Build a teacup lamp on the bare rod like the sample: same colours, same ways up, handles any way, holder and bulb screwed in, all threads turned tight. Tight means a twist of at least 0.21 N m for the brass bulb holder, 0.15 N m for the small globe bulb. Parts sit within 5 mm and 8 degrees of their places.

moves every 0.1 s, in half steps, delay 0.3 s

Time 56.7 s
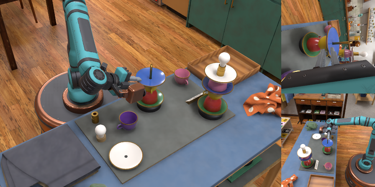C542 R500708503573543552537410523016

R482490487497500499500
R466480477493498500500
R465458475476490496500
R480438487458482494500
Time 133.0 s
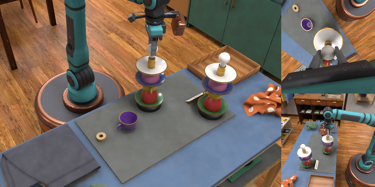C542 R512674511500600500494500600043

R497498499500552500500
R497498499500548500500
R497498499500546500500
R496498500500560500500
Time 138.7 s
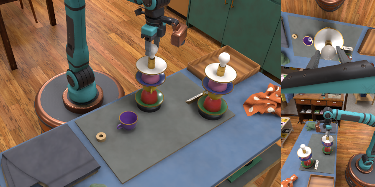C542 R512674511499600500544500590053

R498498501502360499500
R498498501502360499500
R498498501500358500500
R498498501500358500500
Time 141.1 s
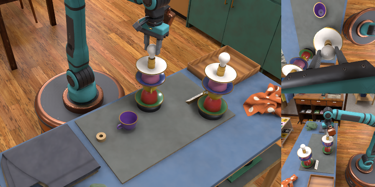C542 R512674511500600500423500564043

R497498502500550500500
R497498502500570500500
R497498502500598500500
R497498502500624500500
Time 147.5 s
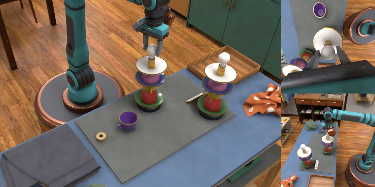C542 R512675511500600500414500551053

R498498501500400500500
R498498501500446500486
hold
hold
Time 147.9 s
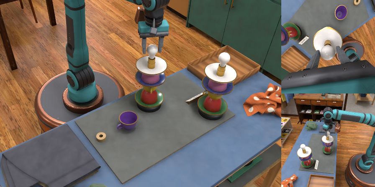C542 R512675511500600500404500472053

hold
R497498502500506500500
R497498502500542500500
R497498502500586500500
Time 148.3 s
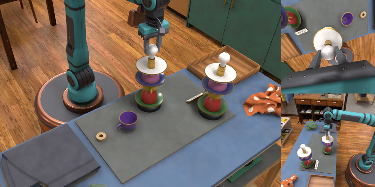C542 R512675511500600500414500450043

R496498500500622500500
R496498500500636500500
R496498500500642500500
R497498502500644500500
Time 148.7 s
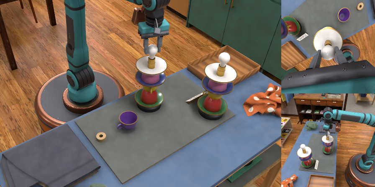C542 R512675511500600500405500468043

R497498502500644500500
R497498502500644500500
R497498502500644500500
R497498502500644500500
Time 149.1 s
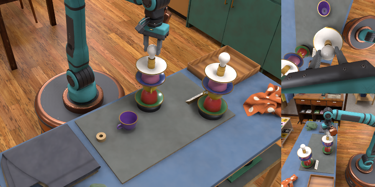C542 R512675511500600500416500555043

R496498500500644500500
R496498500500642500500
R497498502500642500500
R497498502500644500500
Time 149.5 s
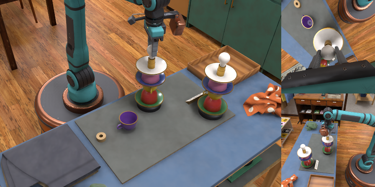C542 R512675511500600500484500599043

R497498502500644500500
R496498500500644500500
R497498499500642500500
R497498499500642500500
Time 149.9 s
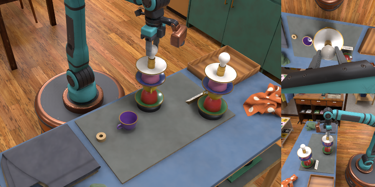C542 R512675511500600500563500578043

R497498499500642500500
R496498500500642500500
R496498500500642500500
R496498500500642500500
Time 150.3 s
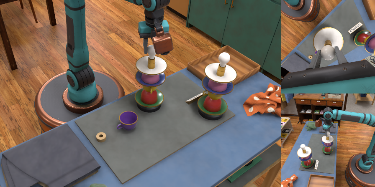C542 R512675511500600500600500506043

R496498500500642500500
R496498500500638500500
R496498500501614502500
R496498500501584502500
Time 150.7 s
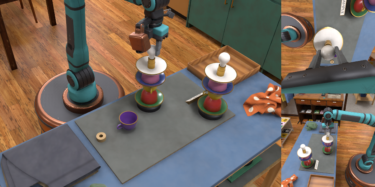C542 R512676511501600500571500430043

R496498500501560502500
R496498500500550500500
R496498500500548500500
R496498500500548500500
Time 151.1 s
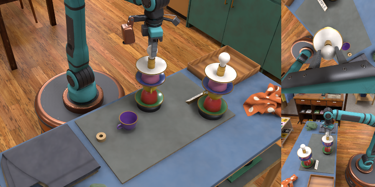C542 R512676511501600500516500401043

R496498500500572500500
R496498500500598500500
R496498500500588500500
R496498500501554502500
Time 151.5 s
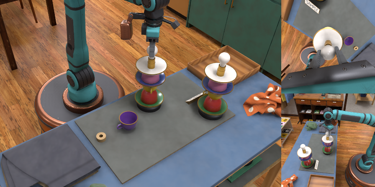C542 R512676511501600500491500400043

hold
hold
R496498500500502500500
hold
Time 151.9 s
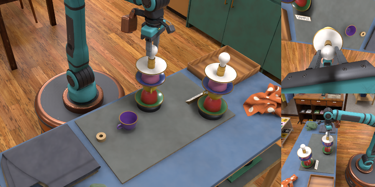C542 R512676511500600500446500416043

hold
R498498501
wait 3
R497498502500500500510
hold
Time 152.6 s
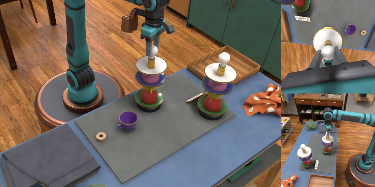C542 R512676511500600500444500417043

hold
hold
R498496501500488500500
R498496501500450500500
R497496499500408500500
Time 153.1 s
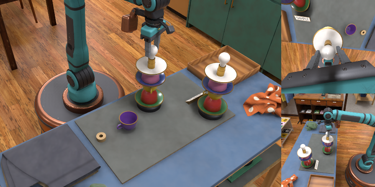C542 R512676511500600500444500417053

R498498501499380498500
R497498502499368498500
R497498502500364500500
R497498502500362500500
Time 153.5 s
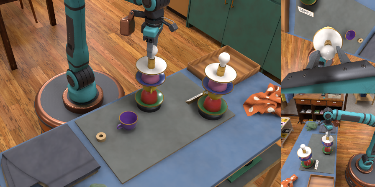C542 R512676511500600500474500403053

R498498501500362500500
R498498501499364498500
R498496501499364498500
R498498501499364498500
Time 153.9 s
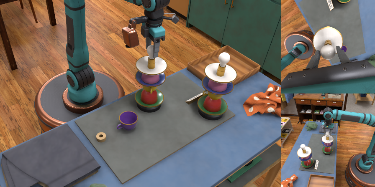C542 R512676511500600501551500414053

R498498501500364500500
R498498501500364500500
R497498502500368500500
R497498502499402498500
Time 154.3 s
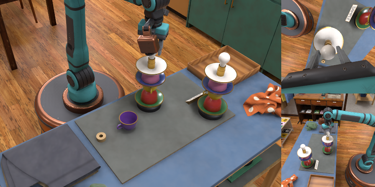C542 R512676511500600500597500477053

R497498502499446498486
hold
R498496501500496500500
hold
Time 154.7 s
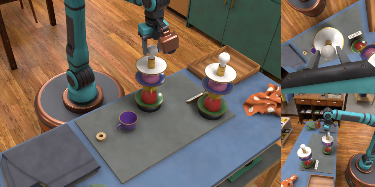C542 R512676511500600500590500544053

R497496502500506500500
R497496502500540500500
R497498502500580500500
R496498500500612500500
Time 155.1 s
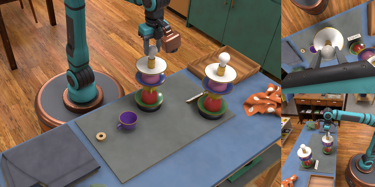C542 R512676511500600500588500548043

R497498499500626500500
R497498499500630500500
R497498499500630500500
R496498500500630500500
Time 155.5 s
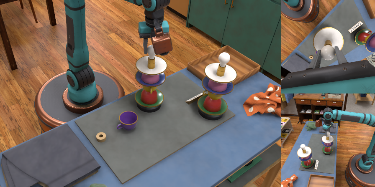C542 R512676511500600500600500504043

R497498499500630500500
R497498499500630500500
R496498500500626500500
R496498500498616501500
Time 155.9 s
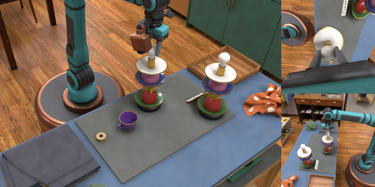C542 R512676511500600500575500434043

R496498500498602501500
R496498500500584500500
R496496500500568500500
R496496500500552500500
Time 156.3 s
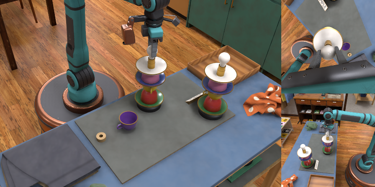C542 R512676511500600500514500401043

R496498500498540501500
R496496500500526500500
R497496502500514500500
hold
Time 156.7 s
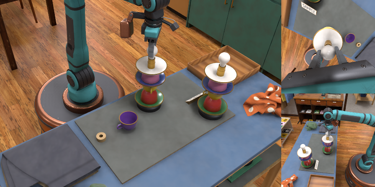C542 R512676511500600500475500403043

hold
hold
R497498499500502500516
R496492500500502500532
R498472501
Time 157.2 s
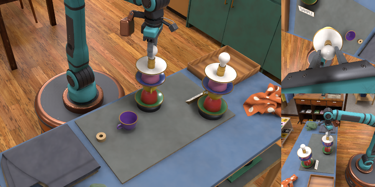C542 R512676511500600500468500405043

R498448504499500498500
R488426515494500494500
R472420530488500489515
R448434552478500481500
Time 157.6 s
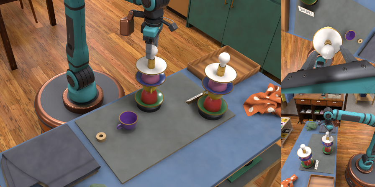C542 R512675511500600500467500406075

R430456573470500472500
R421474584465500468500
R419482585464500466500
R431488570470500472500
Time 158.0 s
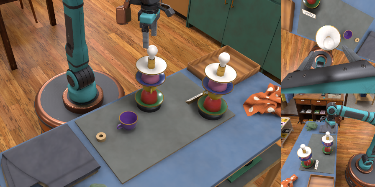C542 R508663515506600494467496406090

R448490552477500479500
R470494531487500487500
R486496516
hold
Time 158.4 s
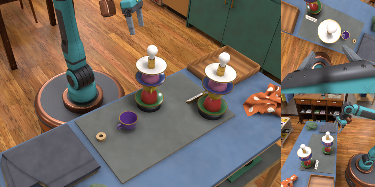C542 R495659528524594475465484408090

hold
hold
hold
hold
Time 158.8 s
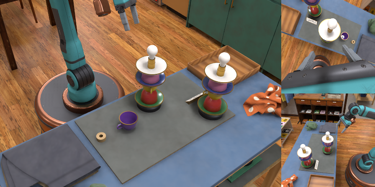C542 R492659532529591469464481409090

R498498504
hold
hold
R499498503
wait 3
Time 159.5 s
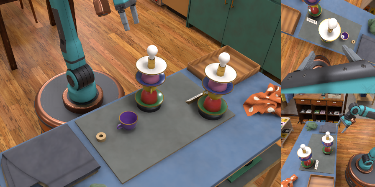C542 R492659532529591469464481409090

hold
hold
hold
hold
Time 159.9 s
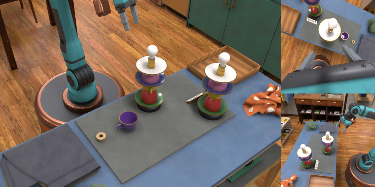C542 R492659532529591469464481409090

hold
hold
hold
hold
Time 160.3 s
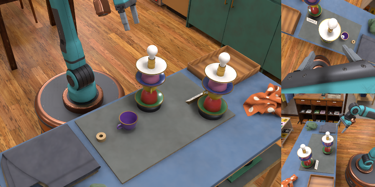C542 R492659532529591469464481409090

done
